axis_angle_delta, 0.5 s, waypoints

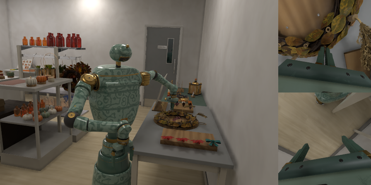R 434 -196 28, 0 0 -100, 0 100 0, 110. L -64 736 76, 0 0 -100, -99 -15 0, 6. Base. Camera 1323 -789 683, -77 60 -22, 61 79 4

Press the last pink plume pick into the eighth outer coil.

right position: 0.0 0.2 0.1; rotation: -0.99 -0.15 0.05 0.1
left position: 0.0 0.1 -0.1; rotation: -0.84 -0.11 -0.53 0.4; gripper: 0.5
base: 0.0 0.0 0.0
